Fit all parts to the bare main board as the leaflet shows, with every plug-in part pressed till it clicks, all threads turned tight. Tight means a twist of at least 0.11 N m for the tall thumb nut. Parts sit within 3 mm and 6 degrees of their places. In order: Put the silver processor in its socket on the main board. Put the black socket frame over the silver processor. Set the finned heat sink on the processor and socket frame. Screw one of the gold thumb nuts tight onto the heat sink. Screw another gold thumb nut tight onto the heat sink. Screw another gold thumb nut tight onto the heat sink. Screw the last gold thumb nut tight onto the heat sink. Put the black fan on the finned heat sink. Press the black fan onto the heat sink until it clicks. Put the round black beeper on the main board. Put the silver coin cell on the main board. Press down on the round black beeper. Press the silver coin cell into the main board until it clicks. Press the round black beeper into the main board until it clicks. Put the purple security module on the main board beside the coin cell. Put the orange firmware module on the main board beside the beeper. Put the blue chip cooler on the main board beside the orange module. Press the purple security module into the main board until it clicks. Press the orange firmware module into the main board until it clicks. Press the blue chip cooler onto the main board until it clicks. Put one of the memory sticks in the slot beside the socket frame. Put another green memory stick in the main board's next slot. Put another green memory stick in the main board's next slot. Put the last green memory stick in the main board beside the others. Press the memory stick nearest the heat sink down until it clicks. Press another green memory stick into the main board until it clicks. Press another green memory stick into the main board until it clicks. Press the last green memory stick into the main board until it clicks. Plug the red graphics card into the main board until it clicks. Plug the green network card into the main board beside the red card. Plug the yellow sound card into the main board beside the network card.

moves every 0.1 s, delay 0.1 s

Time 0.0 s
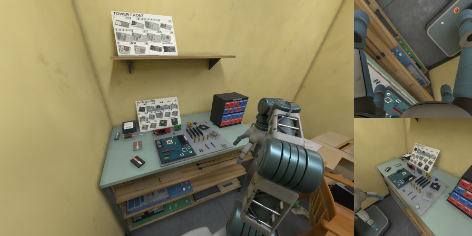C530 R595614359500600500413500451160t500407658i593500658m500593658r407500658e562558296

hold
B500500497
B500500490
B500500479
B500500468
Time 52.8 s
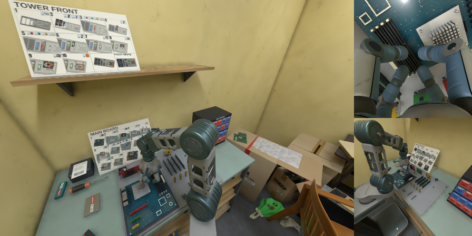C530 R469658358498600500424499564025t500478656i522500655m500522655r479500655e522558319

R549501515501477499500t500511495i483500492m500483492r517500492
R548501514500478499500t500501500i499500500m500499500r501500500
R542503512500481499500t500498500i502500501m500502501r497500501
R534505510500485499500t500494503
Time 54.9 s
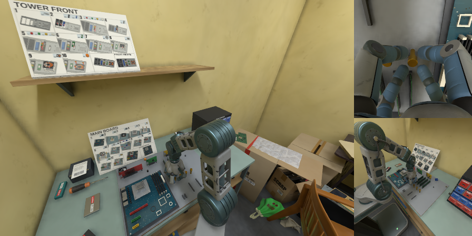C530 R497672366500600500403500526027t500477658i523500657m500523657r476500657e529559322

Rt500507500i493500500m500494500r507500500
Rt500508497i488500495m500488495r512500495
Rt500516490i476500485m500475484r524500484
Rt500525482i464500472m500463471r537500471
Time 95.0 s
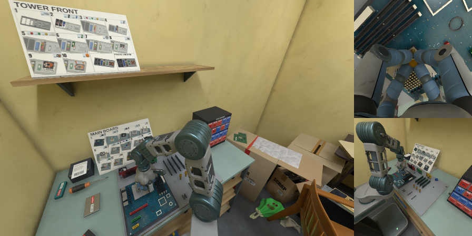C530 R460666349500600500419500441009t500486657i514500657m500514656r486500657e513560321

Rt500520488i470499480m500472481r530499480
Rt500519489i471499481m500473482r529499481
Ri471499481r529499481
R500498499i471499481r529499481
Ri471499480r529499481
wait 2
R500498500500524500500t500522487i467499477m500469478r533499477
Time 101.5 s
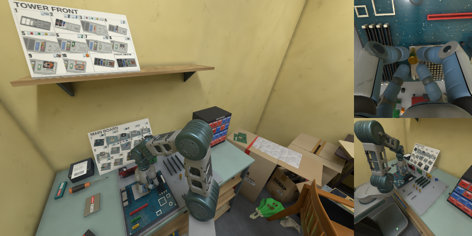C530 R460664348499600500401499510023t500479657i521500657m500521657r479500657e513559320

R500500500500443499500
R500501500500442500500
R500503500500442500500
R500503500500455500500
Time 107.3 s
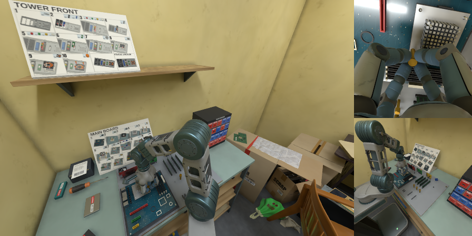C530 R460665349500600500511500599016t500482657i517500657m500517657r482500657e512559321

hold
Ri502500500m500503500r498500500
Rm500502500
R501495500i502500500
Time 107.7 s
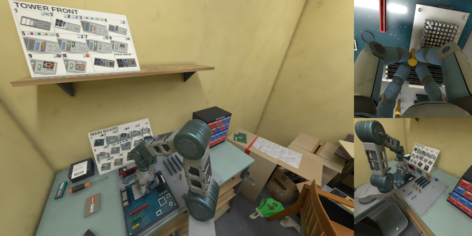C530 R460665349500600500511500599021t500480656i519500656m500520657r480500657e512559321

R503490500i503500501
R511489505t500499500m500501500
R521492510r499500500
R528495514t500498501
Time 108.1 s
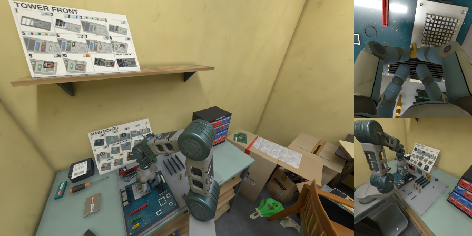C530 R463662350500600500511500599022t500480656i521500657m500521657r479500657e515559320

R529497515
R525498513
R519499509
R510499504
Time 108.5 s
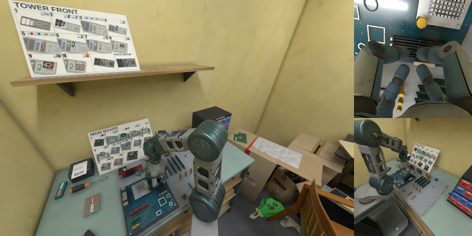C530 R475660356500600500511500599024t500478657i521500657m500521657r478500657e524558318

hold
hold
hold
hold
hold
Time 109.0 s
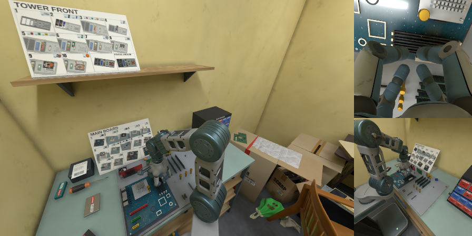C530 R476660356500600500511500599024t500478657i521500657m500521657r478500657e524558318

R499501500
hold
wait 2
R507500504500491500500t500498500i502500500m500502500r498500500
R515499508500480500500
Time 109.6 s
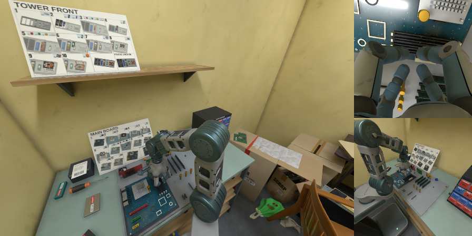C530 R476661356500600500509500600024t500478657i521500657m500521657r478500657e525558318

R525499512500469500500
R530498515500461500500
R533498516500457500500
R534498517500455500500
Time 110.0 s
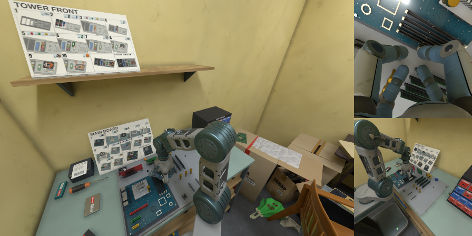C530 R486660362500600500462500593028t500476657i523500657m500523657r477500657e531558317

R534499517500454499500
R533499517500455499500
R530500515500459500500
R525501512500466500500
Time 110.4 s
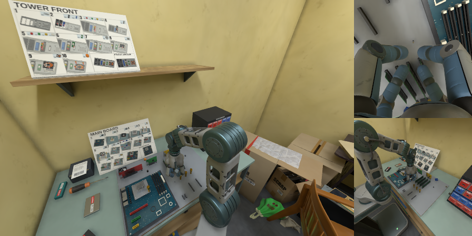C530 R501659369500600500414500550028t500476657i523500657m500523657r477500657e536558317

R515507507500479499500
R505512503501491499500
R501510501
hold
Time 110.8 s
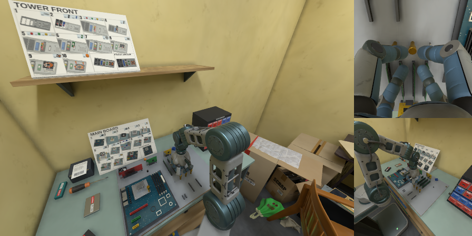C530 R506663371500600500403500526028t500476657i523500657m500523657r477500657e537559319

hold
hold
R499507500
R500513500499500501500
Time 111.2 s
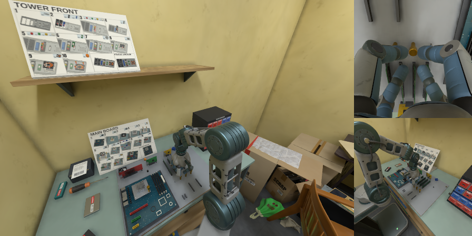C530 R506663371500600500403500526028t500476657i523500657m500523657r477500657e536559319

R500516500
R500515500
R500513499
R500511500
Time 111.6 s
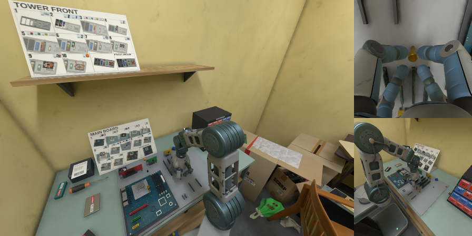C530 R506669371499600499403500526028t500476657i523500657m500523657r477500657e535560322

R500506500
R500502500
hold
hold
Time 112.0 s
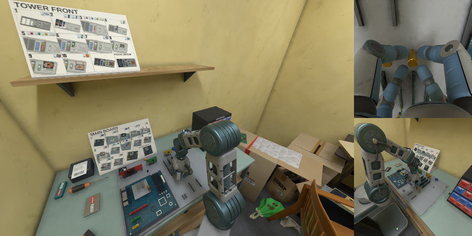C530 R506672371499600499403499526028t500476657i523500657m500523657r477500657e534560324

Rt500512500i488500500m500489500r511500500
hold
Rt500506500i494500500m500494500r506500500
Rt500507496i489500494m500489494r511500494
Rt500516489i475500483m500474483r526500483
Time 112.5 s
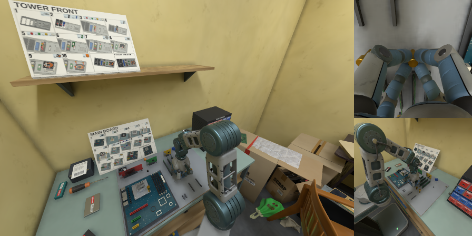C530 R506672371499600499403499526014t500484658i516500658m500517658r483500658e534560324

Rt500525482i463500471m500462471r537500471
Rt500526482i462500470m500462470r538500470
Rt500525483m500462470
R500497500
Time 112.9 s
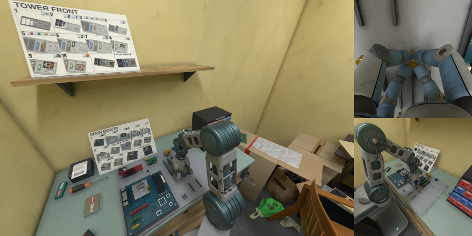C530 R506672371499600499403499526009t500486656i514500656m500515656r485500656e534560324

R500492500
R500486500t500524484
R500480500
R491480497500497500500
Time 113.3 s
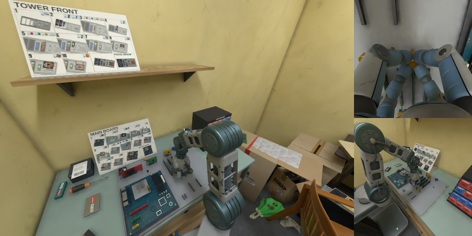C530 R506668371499600500403499526009t500486656i514500656m500515656r485500656e536559321

R475486494500492500500
R459491491500488500500
R450492489500485500500
R447492488500483500500
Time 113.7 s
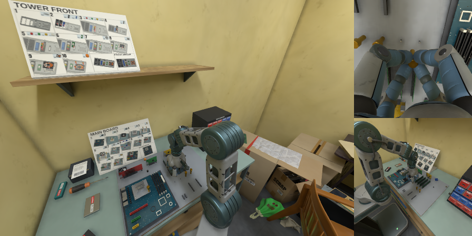C530 R494662368499600500401499514009t500486656i514500656m500515656r485500656e531559320

R446491488500483500500
R446492488500483500500
R446492488500483500500e473505508
R446491488500483500500
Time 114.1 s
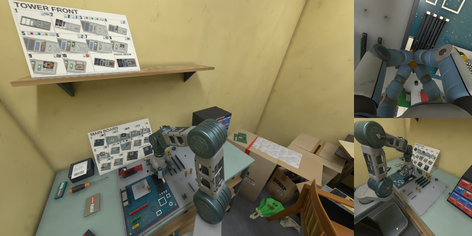C530 R471659363500600500401500488009t500486656i514500656m500515656r485500656e519560323

R447491487500483500500
R446492488500483500500
R446492488500483501500
R453497489500485501500
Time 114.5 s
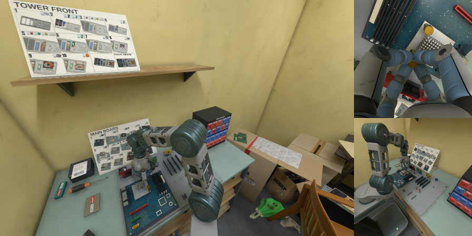C530 R448655358500600500407500464009t500486656i514500656m500515656r485500656e504563326

R463507491500489500500
R476515495500493500500
R490518498
R499513500
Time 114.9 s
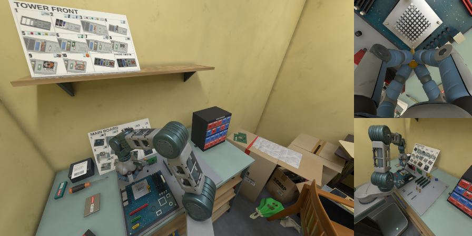C530 R434658355501600499413500450009t500486656i514500656m500515656r485500656e494565327

R501506500
hold
hold
hold
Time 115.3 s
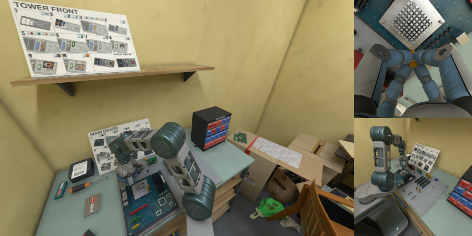C530 R434661355500600500413500450009t500486656i514500656m500515656r485500656e493566328

hold
R501503501500500501500
R501506501499500502500
R501506501499500502500t500523485i463500470m500462469
R500505501
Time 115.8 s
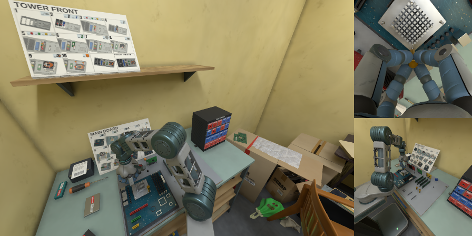C530 R434663355498600499413498451009t500486656i514500656m500515656r485500656e494566328

R500505500
R500505500
R500505500
R500505500
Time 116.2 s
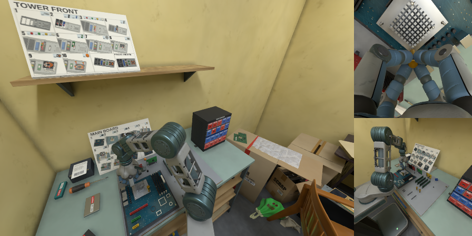C530 R434665356498600499413498451009t500486656i514500656m500515656r485500656e493566329

hold
hold
R500501500499521500500
R500501500499542499500
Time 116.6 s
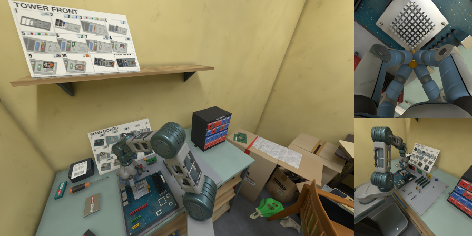C530 R434666356497600499408497460009t500486656i514500656m500515656r485500656e493566329

R500501500499552499500
R500501500499553499500
R500501501499553499500e500500500
R500501501499553499500
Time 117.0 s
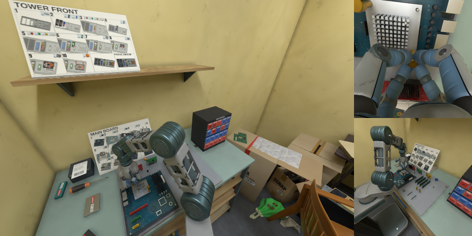C530 R434666355498600499403498525009t500486656i514500656m500515656r485500656e493566328

R500501501500553499500
R500501501499553499500
R500501501499554499500
R500501501499554499500
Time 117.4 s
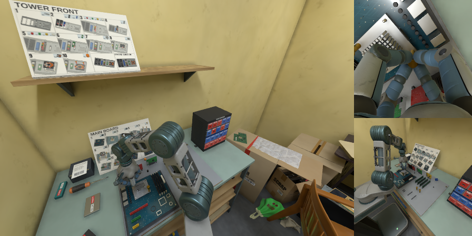C530 R434666356499600499457500590009t500486656i514500656m500514656r486500656e491565328

R500501500500553499500
R500501500500553499500
R500501500499553500500e500501501
R501501500499552500500
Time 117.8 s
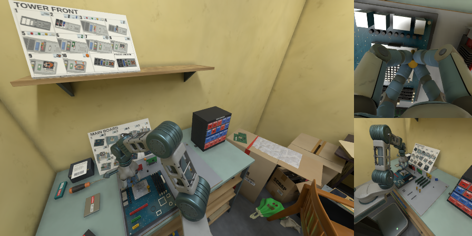C530 R434666356499600500533500595009t500486656i514500656m500515656r485500656e491565328

R501501500500552500500
R501501500500553499500
R501501500500553499500
R501501500500553500500
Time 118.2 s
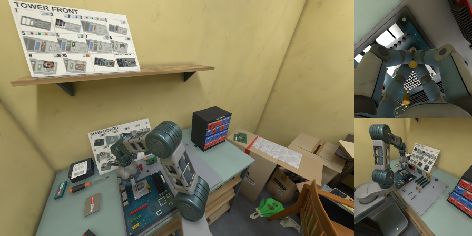C530 R434666356500600500589500545009t500486656i514500656m500514656r485500656e489564327

R501501500500553500500
R501501500500549500500
R500501500500531500500
hold
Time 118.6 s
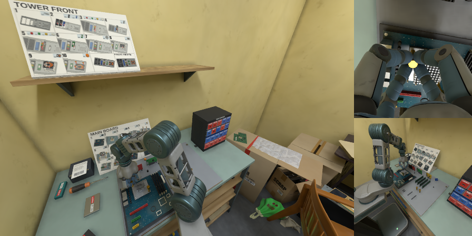C530 R434666356500600500598500482009t500486656i514500656m500515656r485500656e488563326

hold
Rt500523486r538499470
Rt500517490i470499479m500470479r530499479
Rt500506497i489500494m500489494r511500494
Rt500499500i501500500m500501500r499500500
Rt500497500i503500500m500503500r497500500
Rt500497500i503500500m500503500r497500500
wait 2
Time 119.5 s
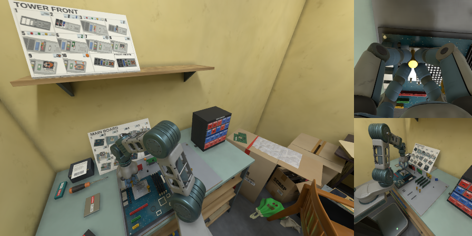C530 R434666356500600500598500481016t500482656i518500657m500517656r482500657e488563326

Rm500503501
R500500500500500500500
R500499500m500504501
R501498500500496500500
R501497500500475500500
R500497500500453500500m500503501
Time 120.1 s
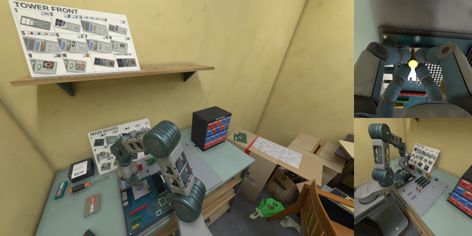C530 R434665356500600500598500483018t500482656i518500657m500519656r481500657e489563326

R500498500500442500500m500501501e504504504
R500499500500440500500m500499500
R500499500500440500500t500498500i502500500m500499500r499500500
R500499499499440500500i503500500r498500500
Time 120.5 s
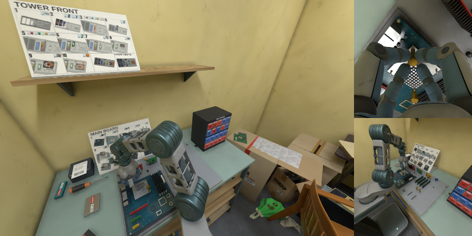C530 R434664356500600500576500565019t500482656i518500657m500520657r481500657e490564327

R500499500500440500500t500498501m500501501
R500499501500439500500t500498501i502500501r498500501
R500500500500439500500
R500500500500440500500
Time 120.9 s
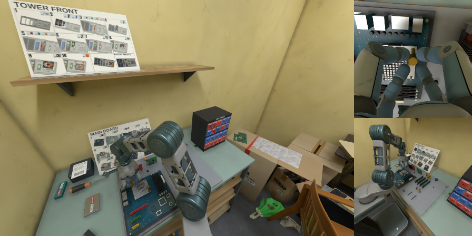C530 R434664356500600500498500600023t500479657i521500657m500521657r479500657e491565327

R500500500500440500500
R500500500500440499500
R500500500500440500500
R500500500500440500500
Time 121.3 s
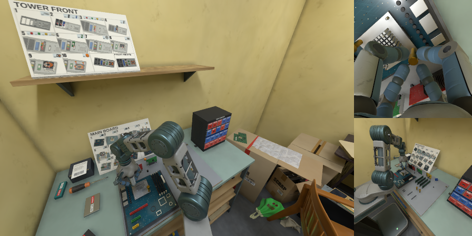C530 R434664355500600500422500562023t500479657i521500658m500521658r479500658e492565327

R500500500500440500500e503504502
R500500500500439500500
R501500500500439500500
R500500500500440500500
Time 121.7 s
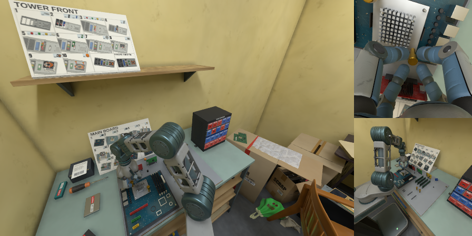C530 R434664355500600500402500478023t500479657i521500658m500521658r479500658e493566328

R499500500500440500500
R500500500500440500500
R500500500500440500500
R500500500500439500500
